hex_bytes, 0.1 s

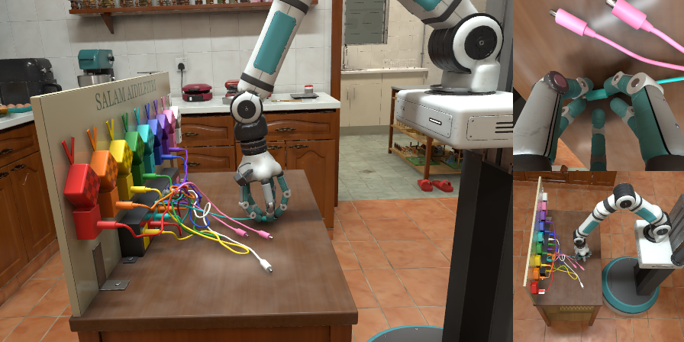R 11 360 870, 15 99 -1, -23 5 97, 33, tips 0 -25 147, 24 -8 147, 14 20 146, -15 20 146, -24 -8 146. Base. Camera 1184, -1 28 96, 100 4 0

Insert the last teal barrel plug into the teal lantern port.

8057FA8177ED8597FFCA6800800800800800800800800800800800800800800800800800800
